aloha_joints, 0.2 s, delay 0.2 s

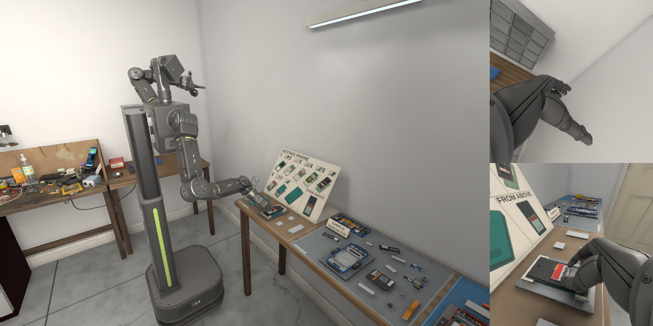R joints -18 36 -11 105 -21 -70 139, 401 -415 797, 59 -3 -81, -5 -100 0, 11, tips 12 23 104, 13 55 105, 6 37 56, -8 35 49, -18 34 45. L joints 26 136 -8 135 -116 70 12, 419 445 1371, 96 17 -22, 23 -92 31, 81, tips 13 10 103, 18 -89 104, 3 -90 105, -11 -90 102, -24 -88 86. Torso joints 800. Base. Camera -242 -1222 1439, 49 80 -35, 84 -53 -3
[0.454, 2.370, -0.135, 2.352, -2.019, 1.229, 0.218, 1.00, 0.013, 0.010, 0.103, 0.018, -0.089, 0.104, 0.003, -0.090, 0.105, -0.011, -0.090, 0.102, -0.024, -0.088, 0.086, -0.309, 0.630, -0.198, 1.837, -0.374, -1.224, 2.418, 0.13, 0.012, 0.023, 0.104, 0.013, 0.055, 0.105, 0.006, 0.037, 0.056, -0.008, 0.035, 0.049, -0.018, 0.034, 0.045, 0.800, 0.000, 0.000, 0.000]

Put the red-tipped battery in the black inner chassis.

[0.454, 2.370, -0.135, 2.352, -2.019, 1.229, 0.218, 1.00, 0.013, 0.010, 0.103, 0.018, -0.089, 0.104, 0.003, -0.090, 0.105, -0.011, -0.090, 0.102, -0.024, -0.088, 0.086, -0.311, 0.630, -0.198, 1.837, -0.375, -1.222, 2.419, 0.26, 0.012, 0.017, 0.104, 0.013, 0.062, 0.105, 0.006, 0.038, 0.060, -0.008, 0.034, 0.055, -0.018, 0.034, 0.049, 0.800, 0.000, 0.000, 0.000]
